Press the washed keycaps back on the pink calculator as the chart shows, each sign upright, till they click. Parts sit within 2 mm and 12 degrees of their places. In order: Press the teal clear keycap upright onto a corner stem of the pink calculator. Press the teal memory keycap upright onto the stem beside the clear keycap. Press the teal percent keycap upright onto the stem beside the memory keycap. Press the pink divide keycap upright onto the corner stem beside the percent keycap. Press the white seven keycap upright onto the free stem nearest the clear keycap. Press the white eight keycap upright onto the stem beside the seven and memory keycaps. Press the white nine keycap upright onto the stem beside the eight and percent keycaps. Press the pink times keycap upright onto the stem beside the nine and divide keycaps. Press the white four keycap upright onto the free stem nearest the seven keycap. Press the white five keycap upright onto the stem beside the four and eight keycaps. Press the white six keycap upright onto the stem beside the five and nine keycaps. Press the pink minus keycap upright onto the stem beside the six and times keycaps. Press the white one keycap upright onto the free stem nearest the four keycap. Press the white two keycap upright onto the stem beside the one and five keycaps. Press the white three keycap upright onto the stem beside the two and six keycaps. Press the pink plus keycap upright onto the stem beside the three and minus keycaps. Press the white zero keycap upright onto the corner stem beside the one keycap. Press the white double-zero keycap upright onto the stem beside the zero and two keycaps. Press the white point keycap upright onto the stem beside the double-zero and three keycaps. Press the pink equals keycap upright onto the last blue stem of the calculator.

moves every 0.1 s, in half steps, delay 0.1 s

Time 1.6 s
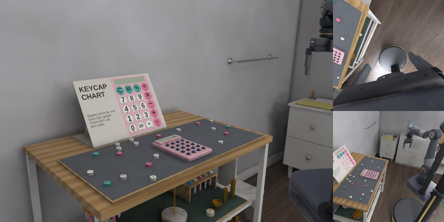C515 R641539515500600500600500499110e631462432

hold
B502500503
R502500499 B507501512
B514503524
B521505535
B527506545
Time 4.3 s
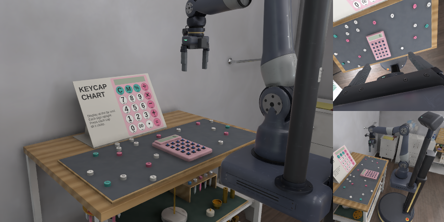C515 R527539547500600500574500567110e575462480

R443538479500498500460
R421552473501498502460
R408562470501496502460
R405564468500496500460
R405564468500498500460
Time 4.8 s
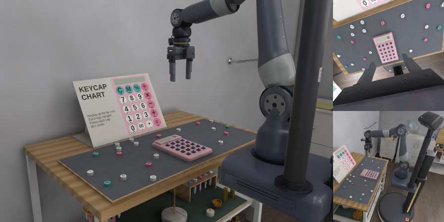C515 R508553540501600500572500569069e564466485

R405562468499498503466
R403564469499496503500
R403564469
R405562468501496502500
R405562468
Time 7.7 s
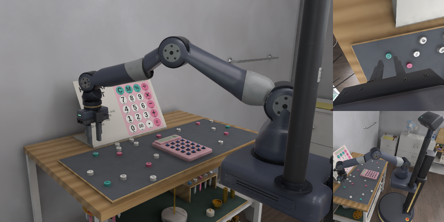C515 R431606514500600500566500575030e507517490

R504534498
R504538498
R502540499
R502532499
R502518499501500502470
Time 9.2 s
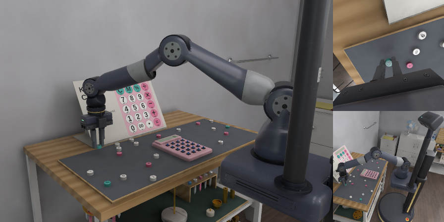C515 R435609515500600500577500563020e508515490

R590480519500584500500
R593490520500590500500
R595496519500592500500
R593498520500592500500
R593498520500590500500
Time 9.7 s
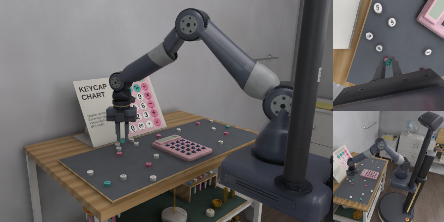C515 R462606520500600500598500478020e523493493

R593498520500590500500
R592500518500590500500
R592500518499592498500
R593502520500590500500
R590502519500588500500
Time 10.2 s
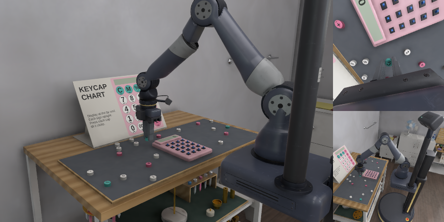C515 R486606526500600500547500412020e535484496

R579502516500578500500
R564502513500564500500
R546502509500544500500
R529502507499526498500
R514500504500512500500
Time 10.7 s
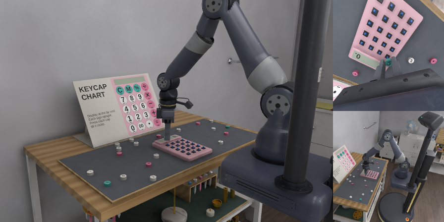C515 R502607529500600500497500400020e543480498

R504500500500504500500
R502498499
hold
R500500500
R500508500500498500500
R501516502
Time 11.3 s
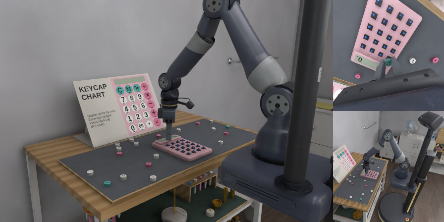C515 R502607529500600500495500400020e542480499

R501518502500498500500
R501516502
R500514500501498502500
R502512499
R502516499
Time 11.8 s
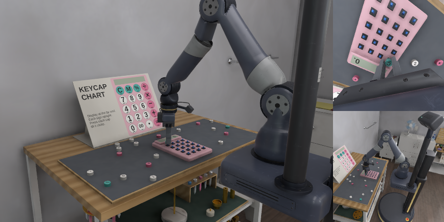C515 R502612529500600500497500400020e540482500

R502518499
R502516499
hold
hold
R503506501
R503500501499500498510
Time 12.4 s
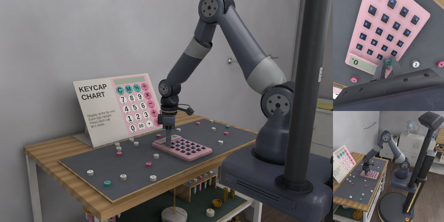C515 R502613529499600500497500400020e539483501

R503498501499500498506
hold
R502498499
R502496499
R502484499
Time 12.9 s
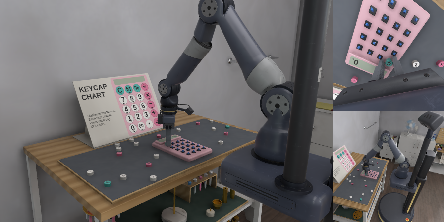C515 R502613529500600500497500400026e539483501

R505472502500498500504
R516470512500490500500
R528474526500478500500
R551480547500460500500
R572486568500442500500
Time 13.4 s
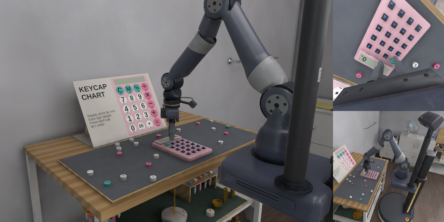C515 R508606535500600500515500401030e546479501

R584492577500434500500
R584496579500432500500
R585498581502430499500
R584498579502428499500
R584498579502428499500
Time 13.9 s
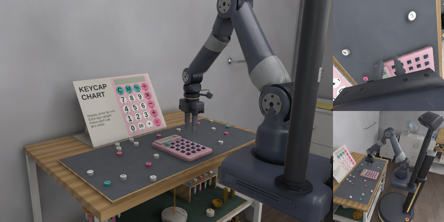C515 R530605557500600500571500430030e558479512

R585500581502430499500
R585500581502430499500
R584500579500430500500
R583500580500430500500
R585502581501430497500
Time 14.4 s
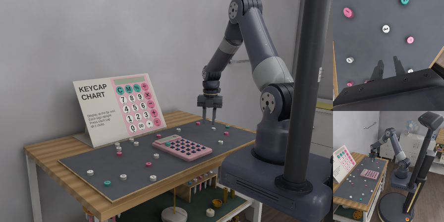C515 R553605579499600499599501488030e570484523

R584506579501430497500
R582510578502430499500
R572510568502438499500
R560508556502450499500
R542506539502466499500
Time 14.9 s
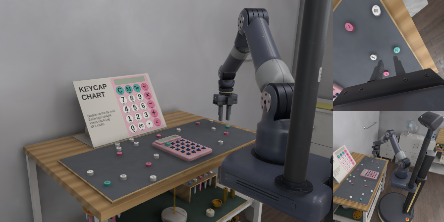C515 R574608599500600500589500545030e580494534

R524504523500478500500
R512502509
hold
R499498498502500499500
hold
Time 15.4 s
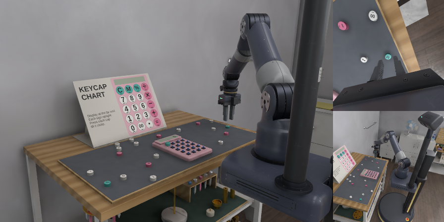C515 R577609602500600499584500554030e582496536

R500500500
R500512500
R498524501
R498534501
R498538501
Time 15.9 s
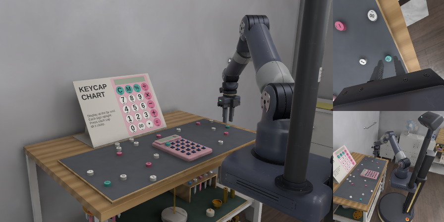C515 R577614603500600500584500554030e582499538

R500530500
R499518498500500500470
R501506497
hold
hold
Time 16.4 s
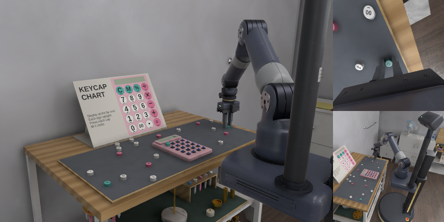C515 R577618603500600500584500554020e582502540

hold
R500484500
R498468496
R487454484500512500500
R471450468500526500500
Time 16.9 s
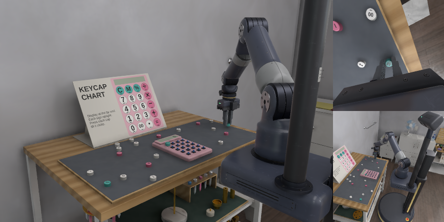C515 R576614602500600500585500553020e582500539

R448454447500548500500
R427466426500566500500
R415482416500576500500
R413492413501580502500
R412496411499580503500
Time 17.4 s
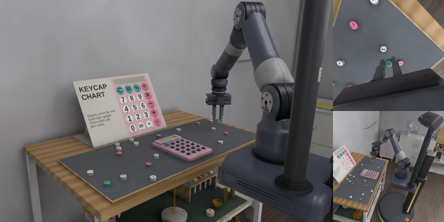C515 R556605583501600501600499493020e571485525

R412498411499580503500
R412500411498580501500
R412500411498582501500
R412500414501582502500
R412500411501582502500
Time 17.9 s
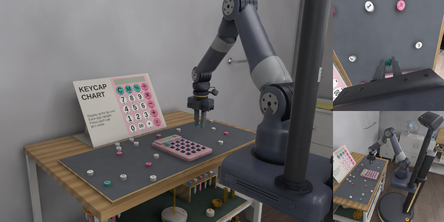C515 R532605559501600500568500427020e559480513

R412500411499582503500
R414502415498578501500
R425504425498570501500
R439504438498558501500
R458502457499542503500
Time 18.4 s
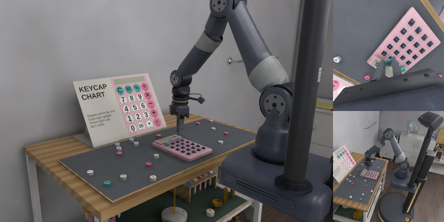C515 R512606539501600500512500401020e549479504

R475500475501524502500
R489500488500512500500
R498500496
hold
hold
hold
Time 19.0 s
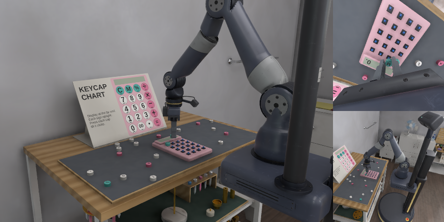C515 R507606534501600500496500400020e545479500

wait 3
R503510501
R503520501
R503522501
R502518499501502502500
R502516499
